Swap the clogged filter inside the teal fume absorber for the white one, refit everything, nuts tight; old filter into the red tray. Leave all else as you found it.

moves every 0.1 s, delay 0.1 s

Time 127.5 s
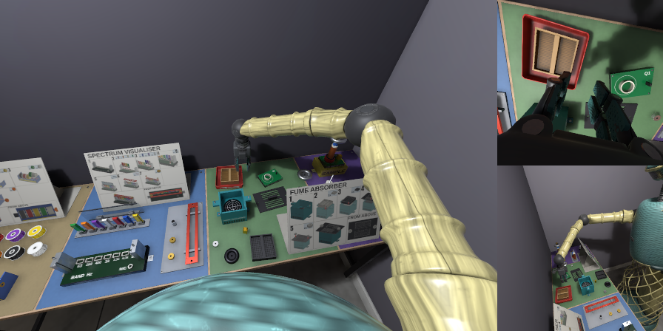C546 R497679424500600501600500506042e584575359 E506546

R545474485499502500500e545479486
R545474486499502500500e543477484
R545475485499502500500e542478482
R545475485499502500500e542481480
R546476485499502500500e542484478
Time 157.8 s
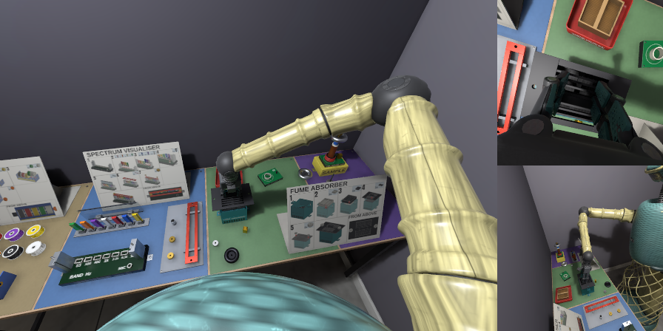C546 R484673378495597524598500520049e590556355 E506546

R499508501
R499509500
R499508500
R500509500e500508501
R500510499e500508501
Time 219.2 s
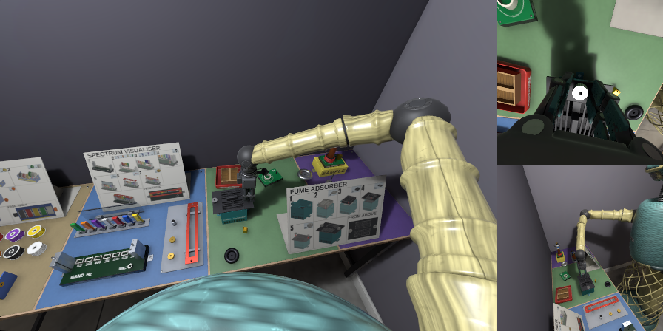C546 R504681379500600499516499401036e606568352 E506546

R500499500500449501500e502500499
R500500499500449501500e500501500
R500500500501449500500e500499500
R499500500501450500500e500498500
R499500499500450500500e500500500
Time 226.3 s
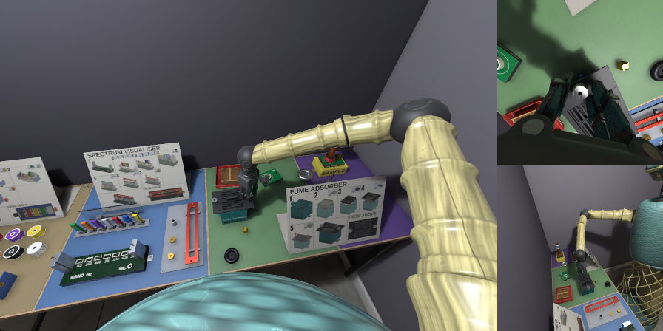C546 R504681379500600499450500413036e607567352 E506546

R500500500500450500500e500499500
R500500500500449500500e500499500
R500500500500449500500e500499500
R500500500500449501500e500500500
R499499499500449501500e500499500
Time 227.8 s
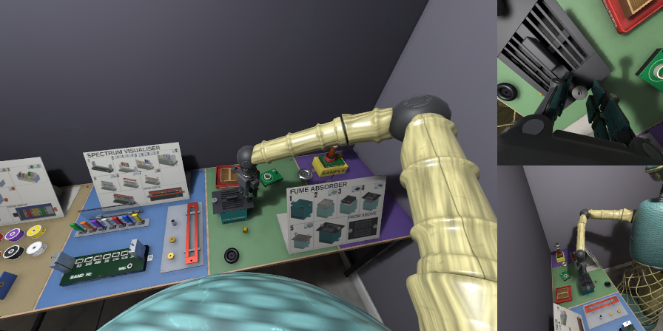C546 R504681379501600500567499574036e605566352 E506546

R500500500500490500500
hold
R500500499500501500464
hold
hold
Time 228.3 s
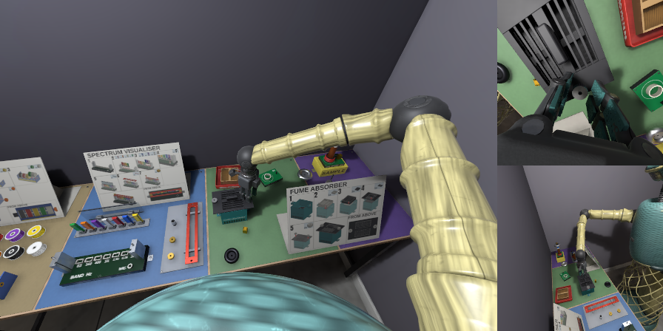C546 R504681379501600500554499584032e606566352 E506546

hold
R500500500500503500500
R500500500500521500500e500501500
R500500500500541500500e500500500
R500500500500550500500e500501500
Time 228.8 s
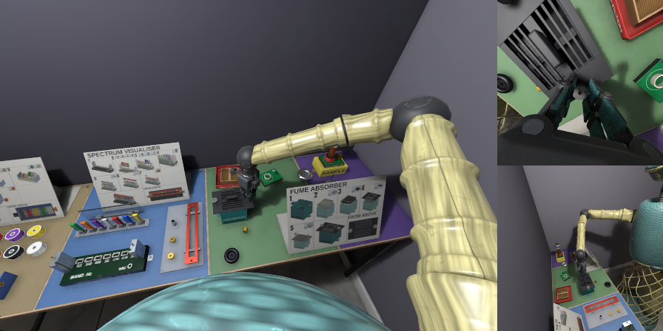C546 R504681379501600500571499570022e606566352 E506546

R500500500500551500500e500501500
R500500500500551500500e500500500
R500500500500550500500e500500500
R500500500500550500500e500501500
R500500500500551500500e501503500
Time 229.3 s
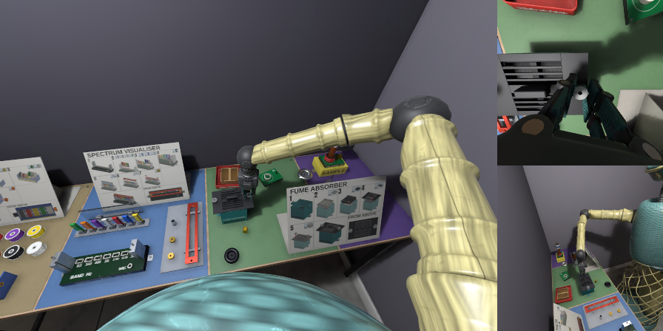C546 R504681379500600500598500480022e606566352 E506546

R500500500500551500500
R500500500500551500500e500501500
R500500500500551500500e503503499
R500500500500551500500
R500500500500551500500e500500500
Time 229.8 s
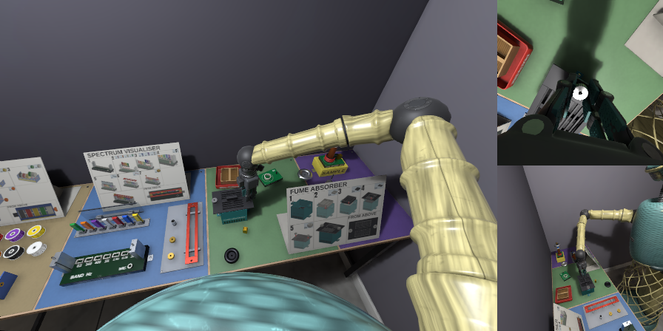C546 R503681379500600500538500407022e606567352 E506546

R500500500500551500500e504504499
R500500500500551500500
R500500500500550500500e500500500
R500500500500550500500
R500500500500551500500e503500499
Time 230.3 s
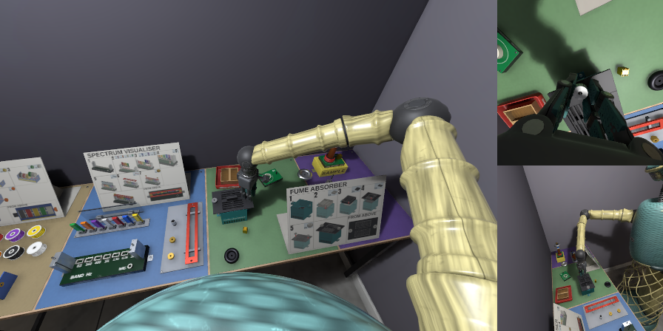C546 R504681379500600500444500417022e606567352 E506546

R500500500500551500500e504504499
R500500500500551500500
R500500500500551500500e500499500
R500500500500551500500e503501499
R500500500500551500500e503501499
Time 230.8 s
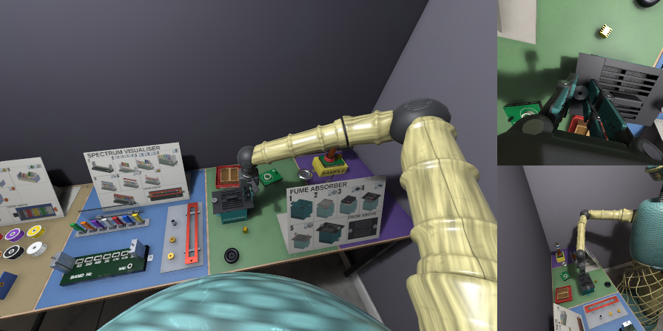C546 R504681379500600500400500500022e607568352 E506546

R500500499500551500500e500501500
R500500499500550500500e501503500
R500500500500551500500
R500500500500551500500e500500500
R500500500500547500500e503502499
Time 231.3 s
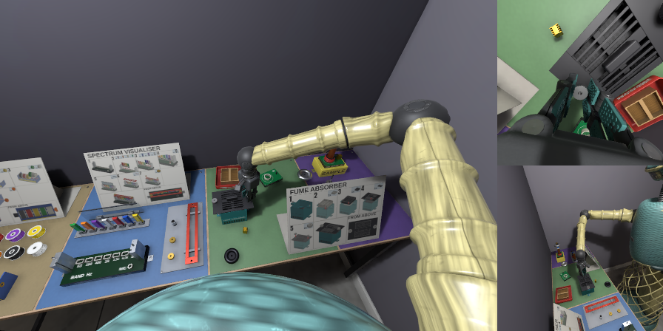C546 R504682379500600501444500583022e607569352 E506546

R500500500500529500500
R500500500500510500500
hold
hold
R500500500500500500514
hold
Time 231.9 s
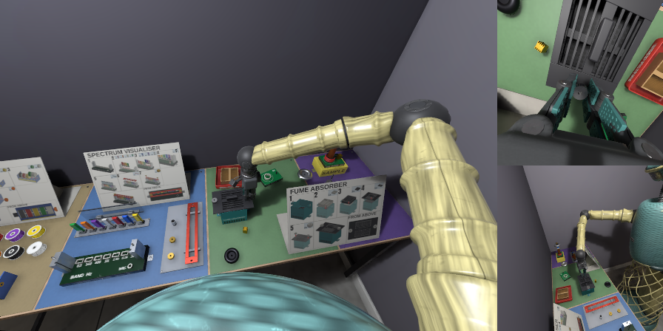C546 R504681379500600500477500597022e607569352 E506546

hold
hold
R499499499500496500500
R499499499500479500500e500500500
R500500500500460500500e500501500
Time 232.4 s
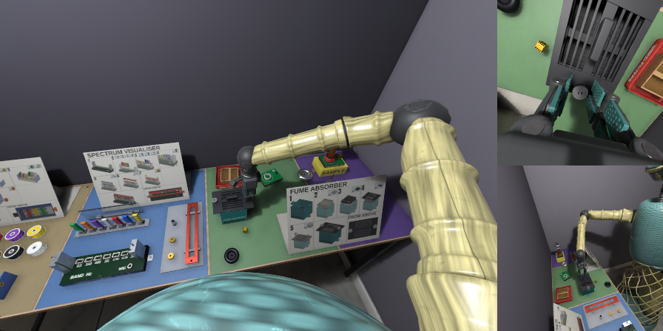C546 R504681379500600500474500597036e607568352 E506546

R500500500500451500500e500501500
R500500500500450500500
R500500500500450500500e500499500
R499500500500450500500
R500500500500450500500e500500500
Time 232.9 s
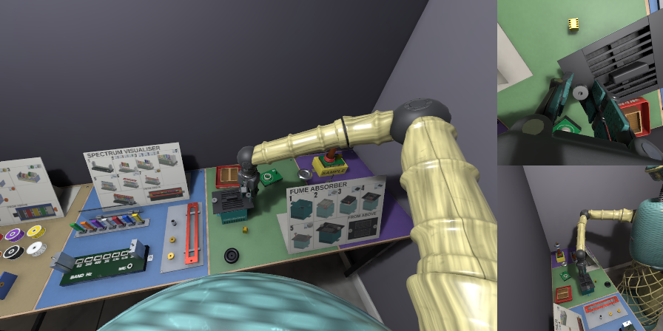C546 R504681379500600500409500542036e607568352 E506546

R500499500500450500500
R500499500500450500500e500501500
R499499500500450500500
R500500500500450500500e500500500
R500500500500451500500
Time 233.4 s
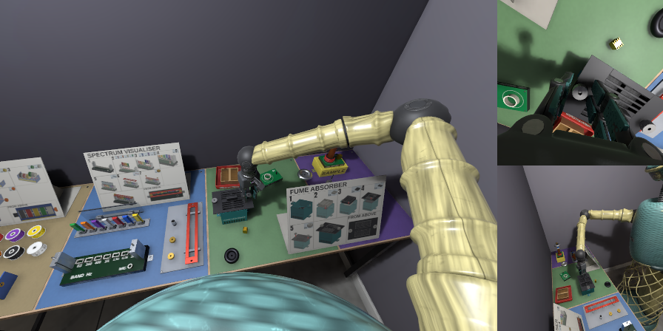C546 R504681379500600500414500449036e606568352 E506546

R500500500500451500500e500500500
R499500500500450500500e500501500
R499500500500450500500e500500500
R500499500500450500500e500499500
R500499500500450500500e500498500
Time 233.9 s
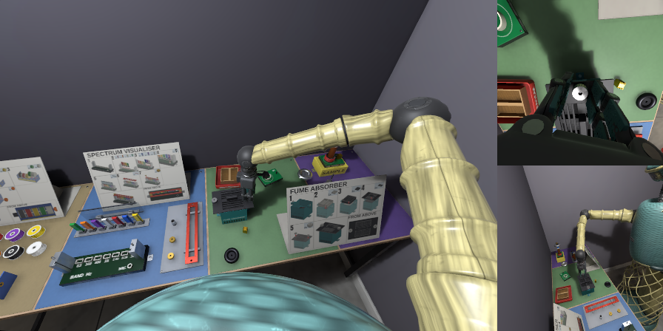C546 R504681379500600500492500400036e606567352 E506546

R500500499500451500500e500500500
R500500499500450501500
R500500500500450501500e500501500
R499500500500450500500e501502500
R499500500500450500500
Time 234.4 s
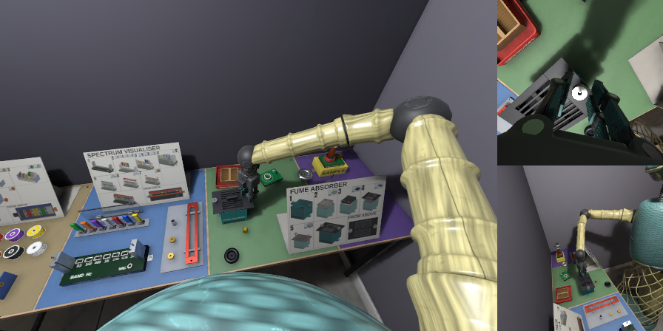C546 R504681379500600500578500437036e606567352 E506546

R500500500501450500500e499497500
R500499500501450500500e500502500
R500500499500451500500
R500500500500451500500e500499500
R499500500500451500500
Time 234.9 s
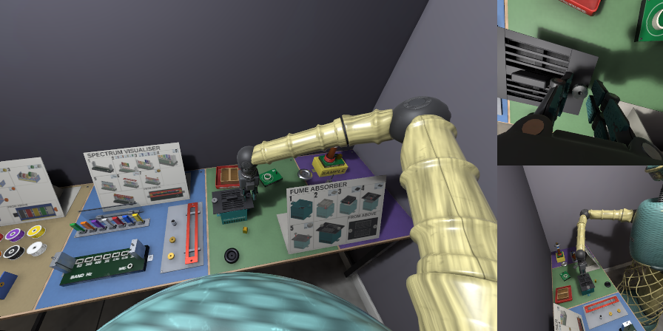C546 R504681379500600500596500527036e606566352 E506546

R499500500500465500500e500501500
R500499500500486500500
hold
R500500500500500500464
R499500500
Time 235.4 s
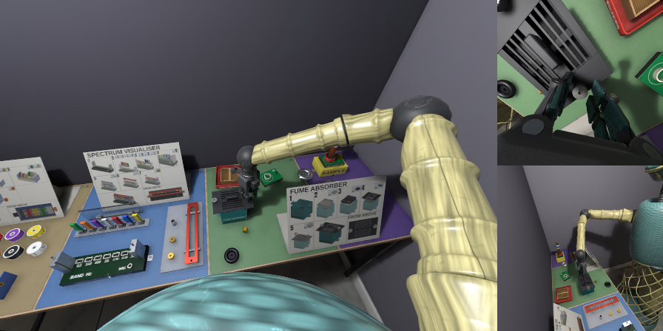C546 R504681379500600500571500571036e606566352 E506546

hold
hold
R500500500500501500500
R500500500500515500500
R500500500500535500500e500500500
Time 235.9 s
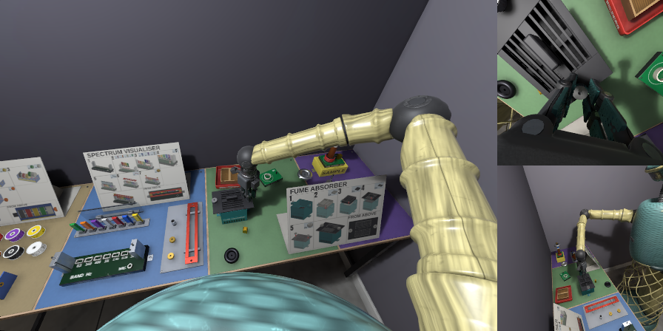C546 R504681379501600500571499570022e606566352 E506546

R500500500500547500500e501504500
R500500500500550500500
R500500500500549500500e500500500
R500500500500549500500e503502499
R500500500500550500500e500502500
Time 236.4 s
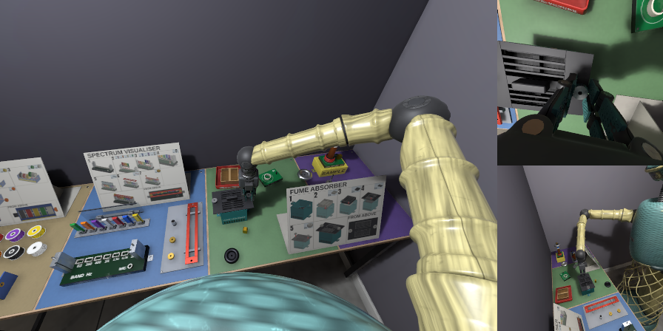C546 R504681379500600500600500495022e606567352 E506546

R500500500500550500500e500500500
R500500500500550500500e500500500
R500500500500550500500e500501500
R500500500500549500500e500501500
R500500500500549500500e500501500
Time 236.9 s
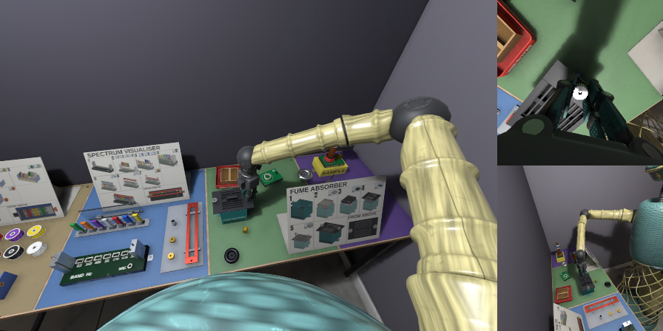C546 R504681379500600500553500415022e606567352 E506546

R500500500500550500500e503501499
R500500500500550500500
R501500500500550500500e500500500
R501500500500549500500e504503499
R501500500500549500500
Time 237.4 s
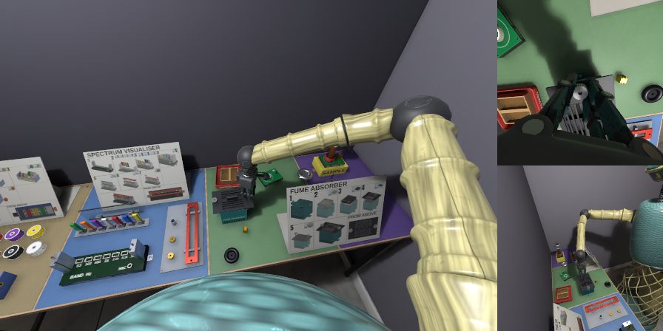C546 R504681379500600500461500408022e606567352 E506546

R500500500500550500500e500500500
R500500500500550500500e504504499
R500500500500550500500
R500500500500550500500e500500500
R500500499500550500500e503501499
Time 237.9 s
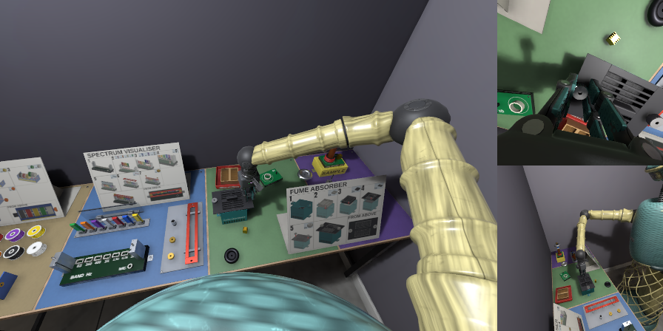C546 R503682379500600500403500478022e606568352 E506546

R500500499500551500500e503501499
R500500499499538501500
R500500499500518501500
R500499500500506500500
hold
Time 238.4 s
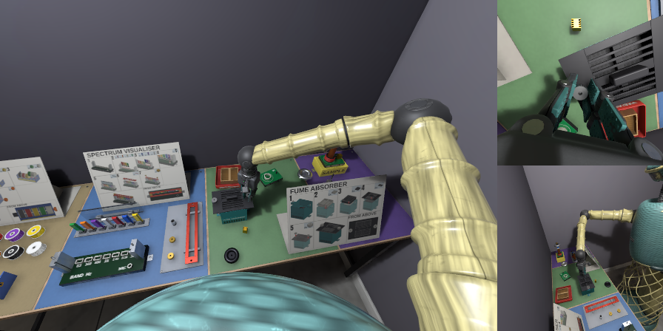C546 R504681379499600500411499546022e607568352 E506546

hold
R500499500500511500500e500500500
R500500500500529500500e501502500
R500500500500529500500
R500500500500515500500
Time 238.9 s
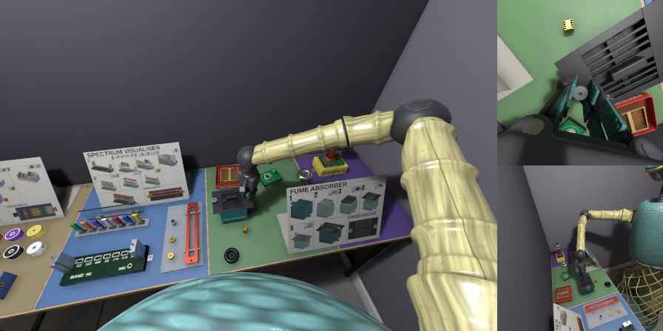C546 R504682379500600500423500564022e607568352 E506546

R500500500500506500500
hold
R500500500500503500520
hold
hold
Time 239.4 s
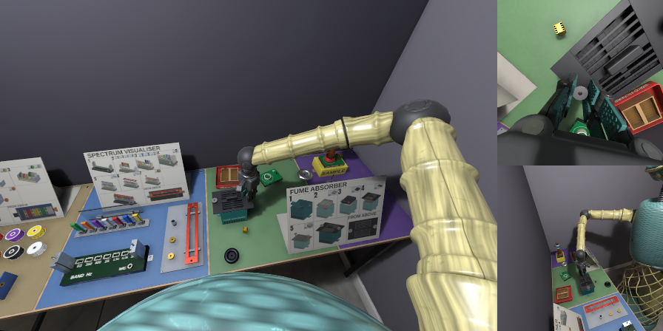C546 R504682379500600500430500572022e607568352 E506546

hold
hold
hold
R500487499e504496498
R500475500
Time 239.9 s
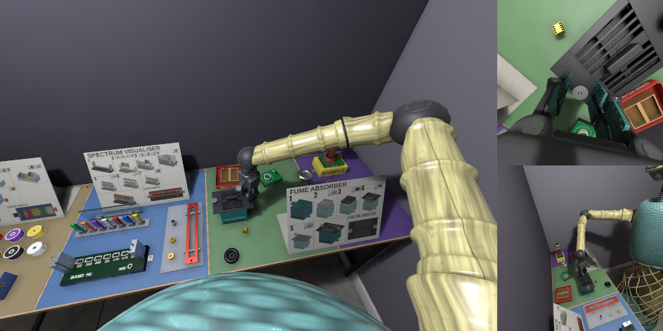C546 R504682379500600500432500573042e607569352 E506546

R500467500504500501500
R499465498509500503500e514475491
R500466496512500505500e520478488
R502468494514500506540e520480487
R503469493515500506540e521480486
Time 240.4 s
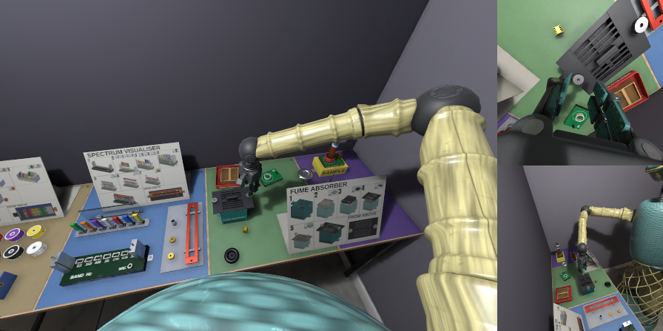C546 R504665379495599512432488573042e614557348 E506546

R503471491516500505540e521484486
R503471489516500506540
R503471488515500506530
R505472488515500505500
R505474489514500505500
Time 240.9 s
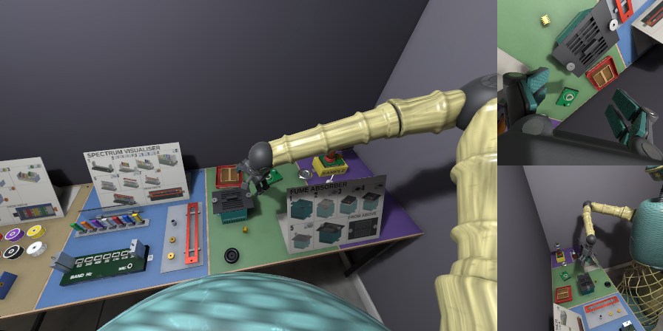C546 R506648373484590541436459565111e625549340 E506546

R503480490511500504500
R502487493508500503500
R500494497
R500498500501500500500
hold
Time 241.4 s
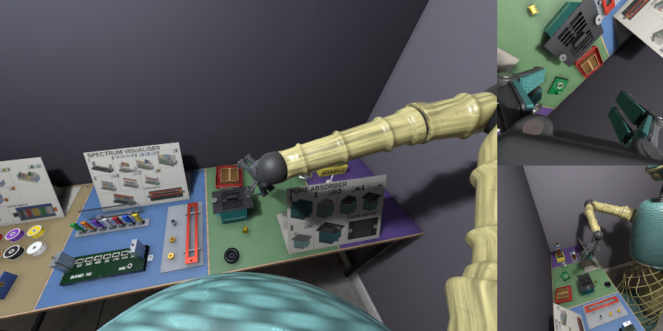C546 R508638369478580556439444556112e632548336 E506546

hold
hold
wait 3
R499500499
hold
hold
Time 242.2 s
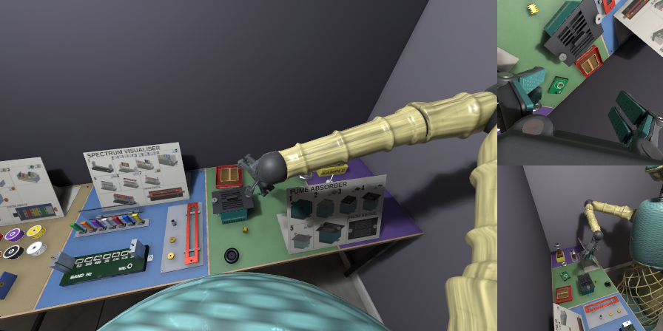C546 R508638369478580556439444556112e632548336 E506546

hold
hold
hold
hold
hold
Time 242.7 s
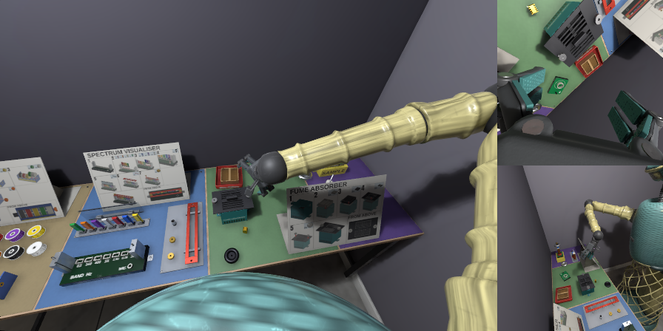C546 R508638369478580556439444556112e632548336 E506546

hold
